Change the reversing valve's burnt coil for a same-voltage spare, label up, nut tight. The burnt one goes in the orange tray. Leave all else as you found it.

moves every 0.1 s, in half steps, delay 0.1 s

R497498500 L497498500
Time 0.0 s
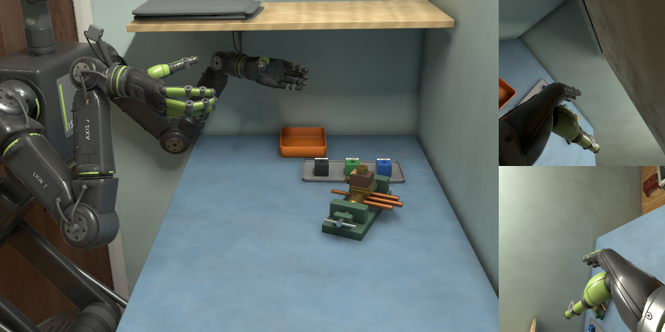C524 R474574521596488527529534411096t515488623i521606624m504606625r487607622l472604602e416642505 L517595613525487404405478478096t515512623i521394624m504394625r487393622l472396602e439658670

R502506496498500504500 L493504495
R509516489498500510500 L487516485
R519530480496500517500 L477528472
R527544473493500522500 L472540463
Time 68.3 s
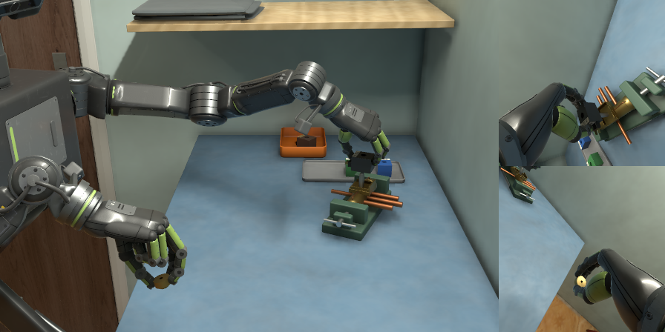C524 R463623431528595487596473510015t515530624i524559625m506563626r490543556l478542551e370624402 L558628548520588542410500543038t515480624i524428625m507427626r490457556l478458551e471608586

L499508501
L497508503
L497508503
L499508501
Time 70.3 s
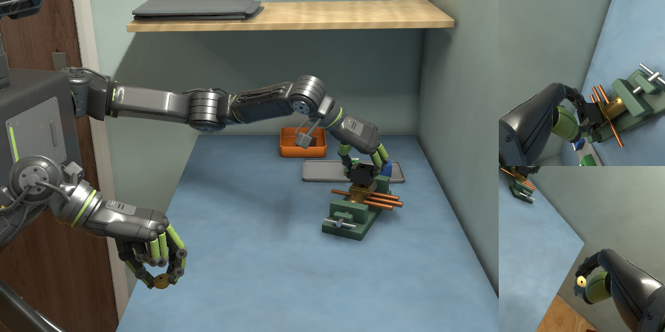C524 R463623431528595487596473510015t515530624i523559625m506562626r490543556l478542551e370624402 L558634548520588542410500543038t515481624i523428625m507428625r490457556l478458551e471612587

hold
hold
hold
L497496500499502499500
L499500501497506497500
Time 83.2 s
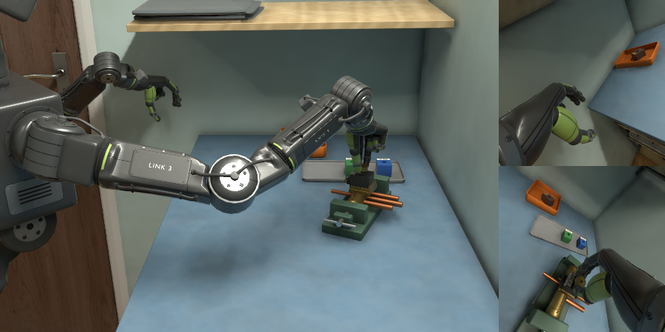C524 R557634551507600501544496590015t514531624i523559625m507563626r490543556l478542551e487614489 L438630646526595519438532429061t515491624i524415626m507415626r490460566l478461559e351636644

R497504500
R497498500t502515496i500494498m498490496
hold
hold
hold
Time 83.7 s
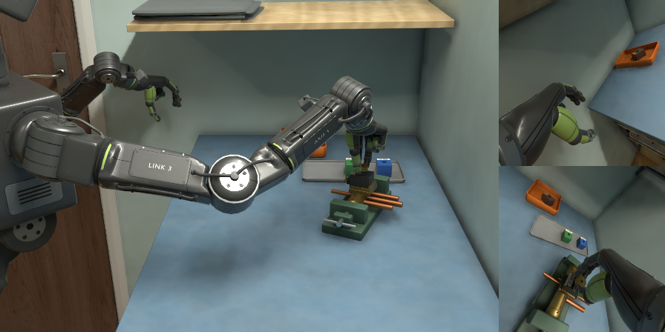C524 R557634551507600501544496590015t514531624i524559625m506563626r490543556l478542551e487614489 L438630646526595519438532429061t515491624i524415626m507415626r490460566l478461559e351636644

hold
Rt502513497i499496499m500491497
R499498501500524500500
R500498503500556503500t502513496
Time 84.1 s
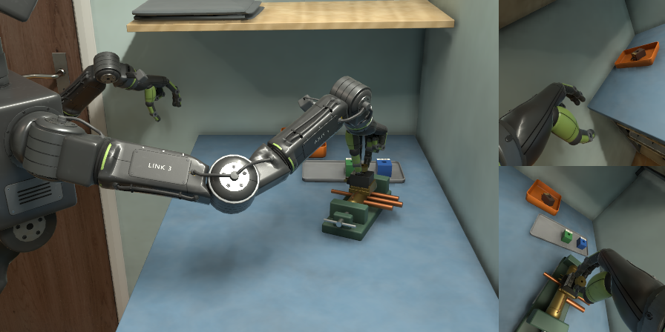C524 R557634551507600501546496588015t514531624i524559625m506563626r490543556l478542551e487614489 L438630646526595519438532429061t515491624i524415626m507415626r490460566l478461559e351636644

R500500503500564503500t502515495i498495498m500490496
R500500503501560501500t502517495i498494498m500489495
R500500503501554501500t503518494i498493498
R499498501500552503500
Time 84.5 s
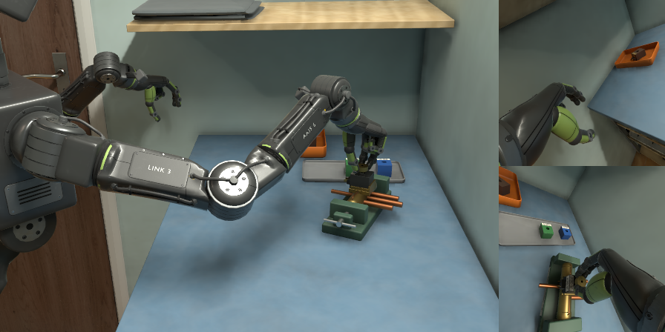C524 R557634551505600499581496559015t514531624i523559625m507563626r490543556l478542551e486617488 L438630646526595519438532429061t515491624i524415626m507415626r490460566l478461559e351636644

R500498500500552503500
R501498501501552501500
R500498500501552501500
R500498500501552501500
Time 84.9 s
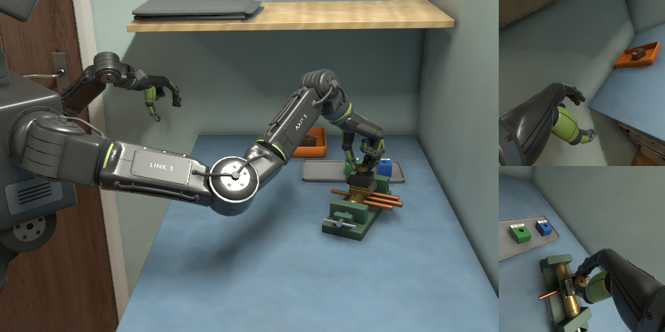C524 R557634551503600498597498523014t514531624i523558625m507563626r490543556l478542551e487617492 L438630646526595519438532429061t515491624i524415626m507415626r490460566l478461559e351636644

R500498500500552500500t502516495i499494498
R500500500500552500500
R501498499501552501500t502517495
R501498499501552501500
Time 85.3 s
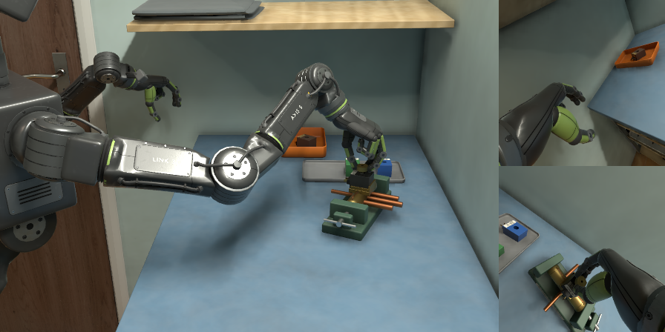C524 R558634552502600498598498483014t514531624i523558625m507563626r490543556l478542551e486615501 L438630646526595519438532429061t515491624i524415626m507415626r490460566l478461559e351636644

R501498499501560501500
R500500497503568500500t502516495i499495498m499490496
R500498497503552500500t502518494i499494498
R499498499500522500500
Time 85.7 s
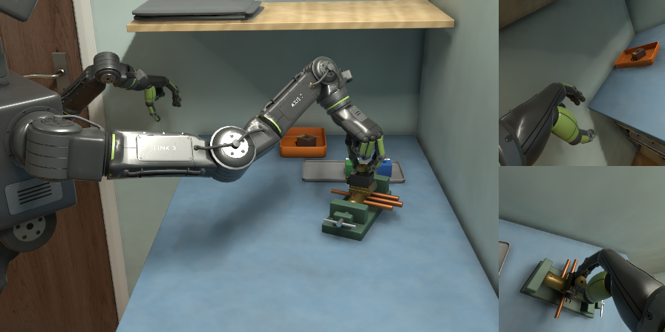C524 R558634551500600500581500441014t514531624i523558625m506563626r490543556l478542551e485610514 L438630646526595519438532428061t515491624i524415626m507415626r490460566l478461559e351636644

Rt503517495i499495498
Rt502513497i499497499m500492497
R499498499500500500500
R499496499
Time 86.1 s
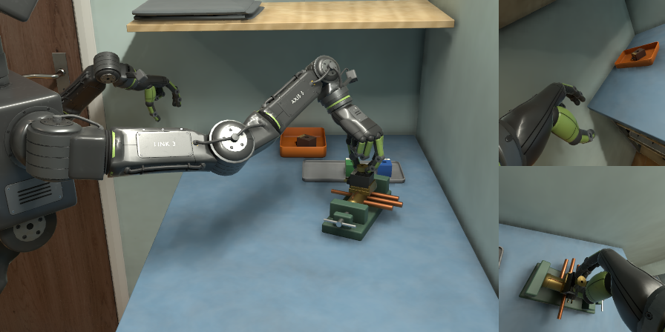C524 R558634551500600499578499437015t514530624i523558625m506563626r490543556l478542551e484608517 L438630646526595519438532429061t515491624i524415626m507415626r490460566l478461559e351636644

hold
R499494499
R499492499
Rt502514496
Rt502516495i500495498m499491497
Rt502518494m499490496
Rt502519494i499494498
Rt502517494i499496498
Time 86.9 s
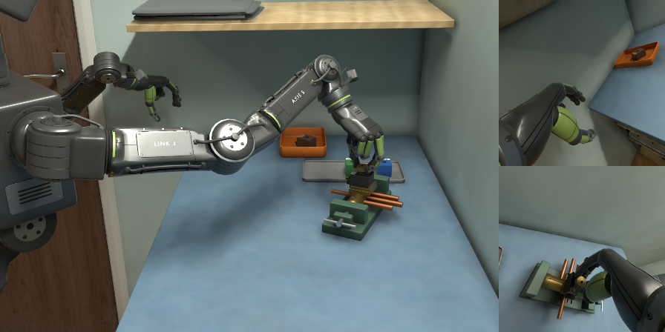C524 R558634551500600499578500437014t514531625i524558625m506563626r490543556l478542551e484607517 L438630646526595519438532428061t515491624i524415626m507415626r490460566l478461559e351636644

R497494497t501507498i499498499m500496498
R494496497t500499500i500501500m500501500
R493498495t500497500i500503500m500503500
R492500494t500495500i500505500m500504500
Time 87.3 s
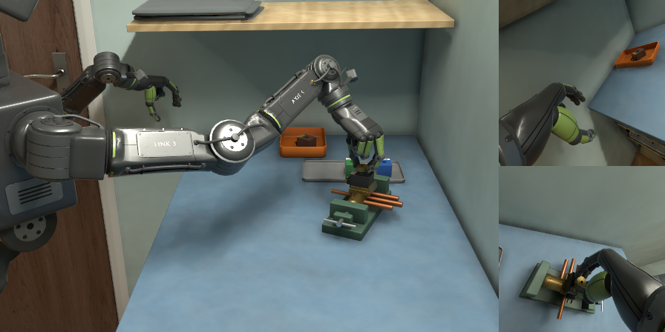C524 R558634551500600499578499437016t514530624i524558624m506564626r490543556l478542551e485608517 L438630646526595519438532428061t515491624i524415626m507415626r490460566l478461559e351636644

R496500477t500493500i500509500m500506499r500498502l500499501
R502500455t500495500i500509501m501504500r500498506l501498505
Rt501499500i500506501m501502500r500499505l500498504
R503500500m501500500r500499503l501498504
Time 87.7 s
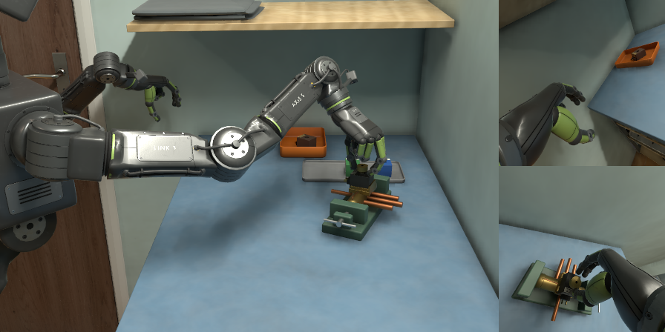C524 R558634546500600499578499437031t514522625i524567625m506569626r490541558l478541552e486610512 L438630646526595519438532429061t515491624i524415626m507415626r490460566l478461559e351636644

R507498523t502504499r500500502l500499504
R514496530i500499500r500500502
R521496527t507505499r500500502
R526498514t508508500r500500502l501500502
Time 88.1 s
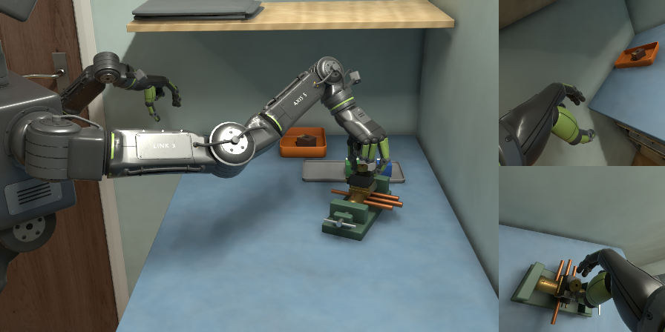C524 R560634549500600499578500437035t510519624i524569625m507569626r490540562l478539558e485607516 L438630646526595519438532429061t515491624i524415626m507415626r490460566l478461559e351636644

R503498521t506510499r500500502
R465496542r500500502
R455496530t499501500r500500502
R469498496t497497501
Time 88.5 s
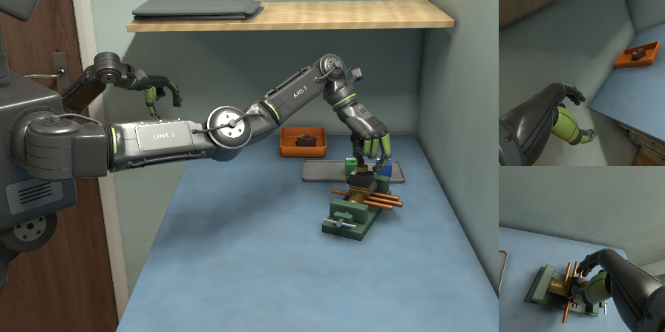C524 R560634555500600499578500437026t518528624i524569625m507569626r490540565l479539559e483603523 L438630646526595519438532429061t515491624i524415626m507415626r490460566l478461559e351636644

R477500472m499496499
R474500465m498492497
R468498470m498490497
R467498476500500503500m499491497
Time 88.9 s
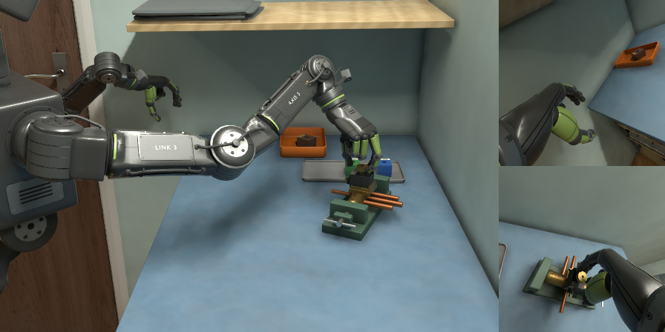C524 R555634552501600500578499437033t515525625i525572626m507574627r490540566l479539560e484611515 L438630646526595519438532429061t515491624i524415626m507415626r490460566l478461559e351636644

R494498473i498492499m500498500
R537498467i498490499m500501501
R544498480i499495499m500503501
R522498507i500500499
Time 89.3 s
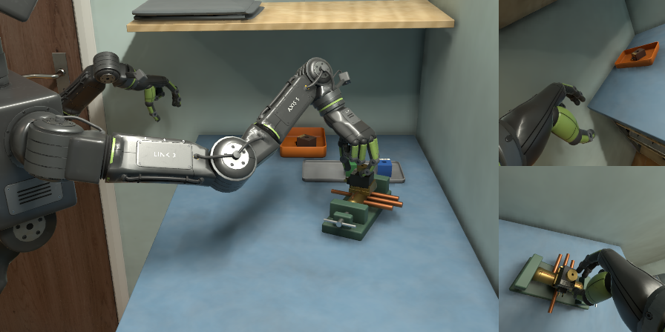C524 R556634546500600499578500437028t515525625i524568626m506567625r490540566l479539560e485613510 L437630646526595519438532428061t515491624i524415626m507415626r490460566l478461559e351636644

R511498525i500502500
R514496528
R521496524t507503499
R526498514t509506499
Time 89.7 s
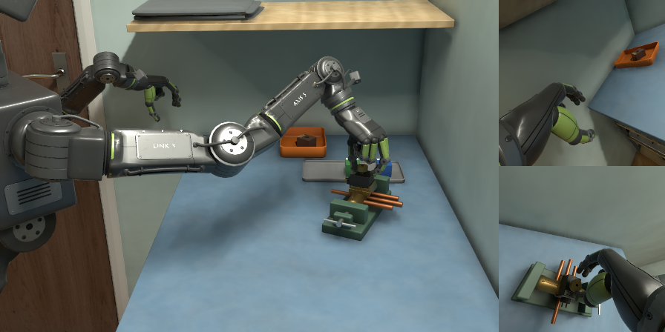C524 R560634549499600499578500437034t509520625i524569625m506569625r490540566l479539560e485607516 L437630646526595519438532429061t515491624i524415626m507415626r490460566l478461559e351636644

R502498523t507509499
R465496542t503506499
R457496530t499501500
R471498494t498499500
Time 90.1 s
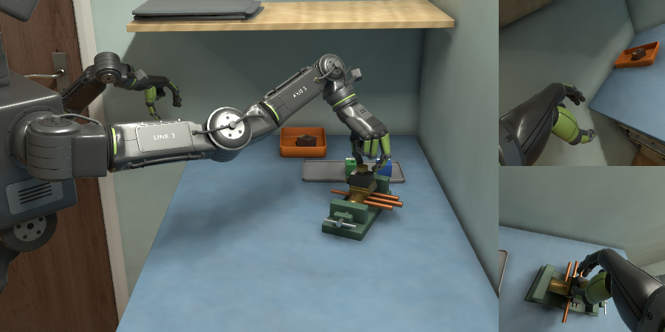C524 R560634555500600499578500437027t518526624i523569625m506569625r490540566l479539560e483604523 L438630646526595519438532429061t515491624i524415626m507415626r490460566l478461559e351636644

R476500470m500496499e512530457
R474500465t498498500m499492498
R469498471m499490498
R466498477m499491498
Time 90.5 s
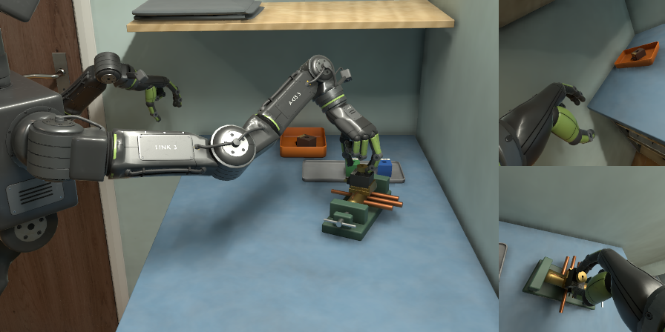C524 R555634552501600499578499437032t516526624i524572626m507574626r490540566l479539560e485611515 L438630646526595519438532429061t515491624i524415626m507415626r490460566l478461559e351636644

R494498473i499492499m500497500
R536498465i499490498m500501500
R545498478
R522498507i499500500m500503500
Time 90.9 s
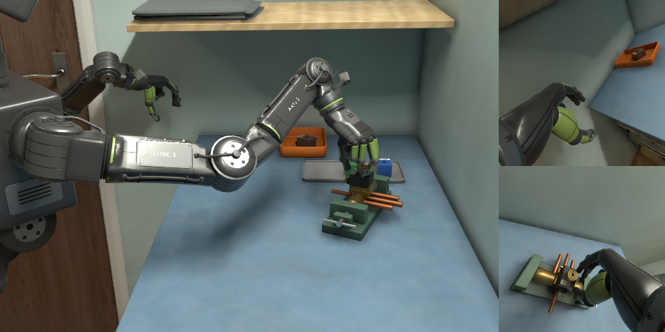C524 R556634546500600499578500437027t515525624i524568625m506566625r490540566l479539560e486612510 L437630646526595519438532428061t515491624i524415626m507415626r490460566l478461559e351636644

R510496526i500502501
R514496528t504501501
R521496524
R526498514t508506500
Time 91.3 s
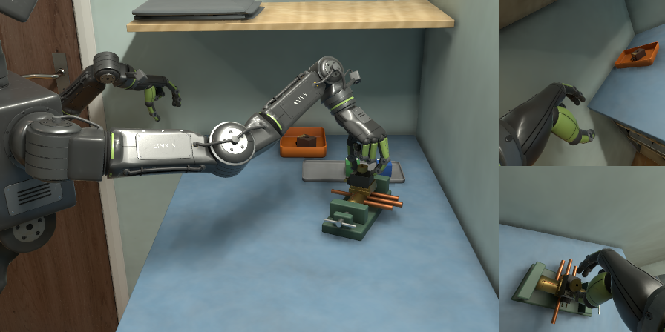C524 R560634549499600499578500437034t509520624i523569625m506569625r490540566l479539560e485607516 L438630646526595519438532429061t515491624i524415626m507415626r490460566l478461559e351636644

R503498503t507509500
R466498498t504507499
R461500495t500502500
R479498497t497499500
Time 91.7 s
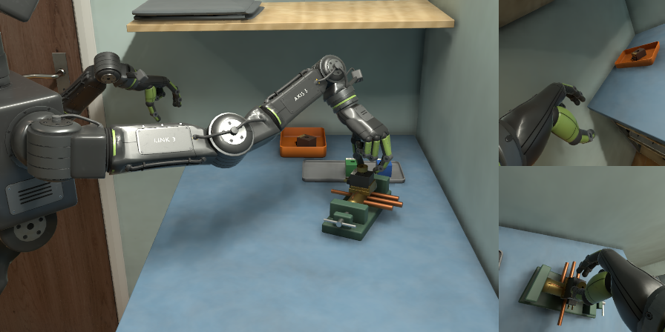C524 R560634551500600499578500437027t518526625i524569626m506569625r490540566l479539560e484607518 L438630646526595519438532428061t515491624i524415626m507415626r490460566l478461559e351636644

hold
Rt498498500
R499498499
R500498479
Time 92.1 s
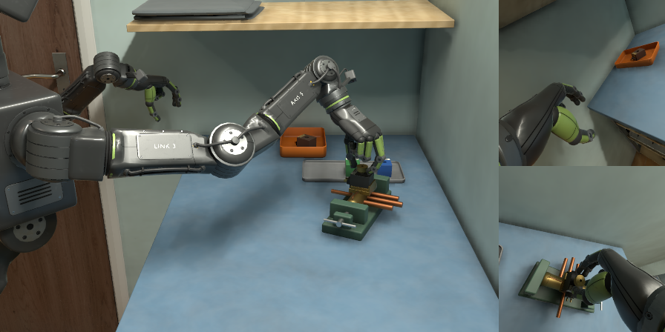C524 R558634551500600499578500437028t516526625i524569626m506569625r490540566l479539560e485609516 L438630646526595519438532428061t515491624i524415626m507415626r490460566l478461559e351636644

R504498453
R505498463
R506498497
R509498522t501505499
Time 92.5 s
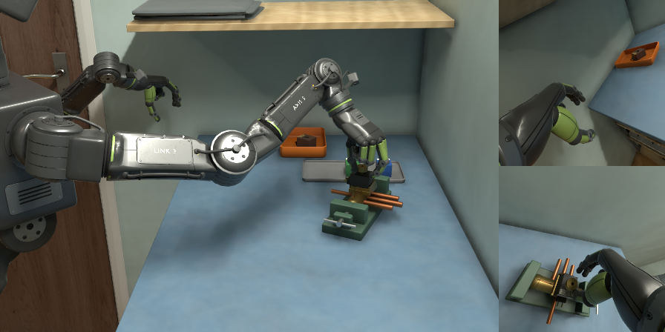C524 R558634545500600500578500437033t514521625i524569626m506569625r490540566l479539560e486611511 L438630646526595519438532429061t515491624i524415626m507415626r490460566l478461559e351636644

R514498528
R523496522t505506499
R526496514t507509499
R502496523t506511499
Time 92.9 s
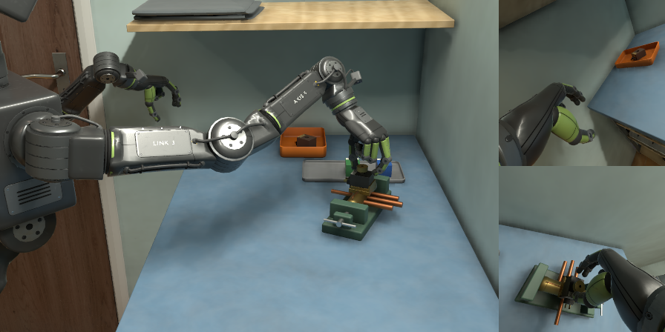C524 R561634550499600499578500438035t512518625i524569626m506569625r490540566l479539560e484605519 L437630646526595519438532428061t515491624i524415626m507415626r490460566l478461559e351636644

R467498541t503510499
R457498530t500501500
R469496496t498497501
R476498470m500496500
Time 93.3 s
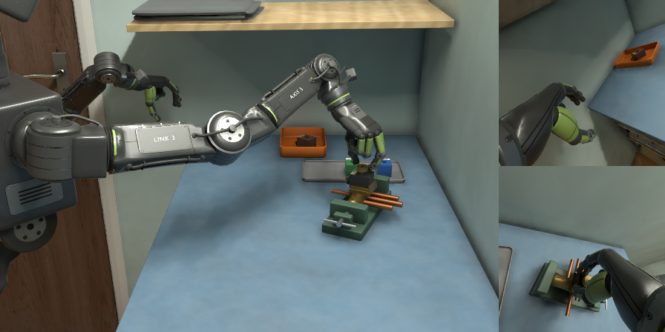C524 R558634557500600499578499437026t517529624i524569626m507573626r490540566l479539560e483606522 L438630646526595519438532429061t515491624i524415626m507415626r490460566l478461559e351636644

R474500465m499492499
R469498471m499490498e506524459
R467498476t500499500i499496499m499492498
R496498471i498492498m499498499
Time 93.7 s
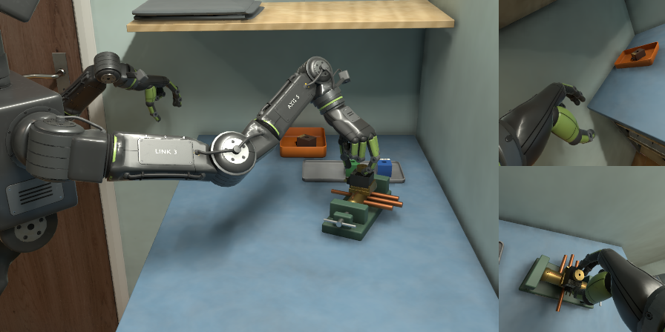C524 R554634550501600500578499437032t515525625i525575626m507569626r490540566l479539560e485613513 L438630646526595519438532429061t515491624i524415626m507415626r490460566l478461559e351636644

R537498467i499491498m500502500
R545498481
R524498508i500500501
R511496525i500502501
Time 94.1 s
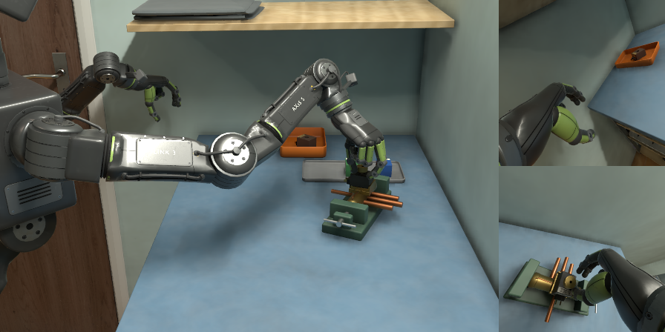C524 R558634545500600499578500437028t515524625i524567625m506568625r490540566l479539560e486611511 L438630646526595519438532428061t515491624i524415626m507415626r490460566l478461559e351636644

R514496528t504501500
R521496524t507503500
R525496515t509507499
R502498523t507509499
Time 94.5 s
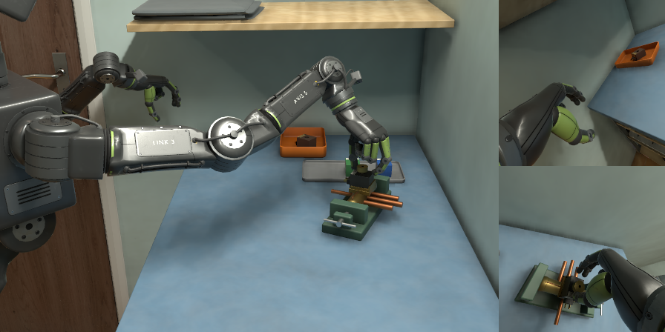C524 R561634550499600499578500438035t511518625i524569626m506569625r490540566l479539560e484605518 L437630646526595519438532428061t515491624i524415626m507415626r490460566l478461559e351636644

R467498541t503508499
R459496529t499501500
R469496496t498499500
R475498472
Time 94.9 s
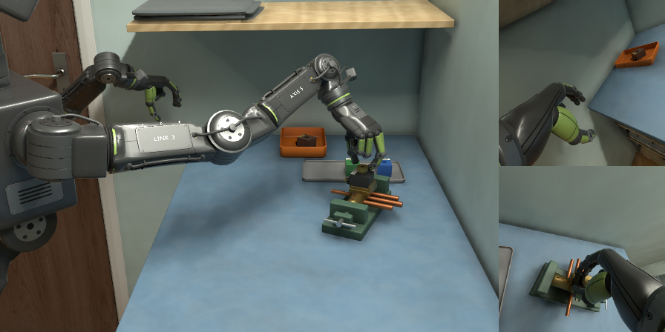C524 R558634557500600499578499437028t518527624i524569626m507572626r490540566l479539560e483605522 L438630646526595519438532428061t515491624i524415626m507415626r490460566l478461559e351636644

R474500465t498498500m498493499
R469498471m498490498
R467498476i499496499m499491498
R496500471i498492498m500498499
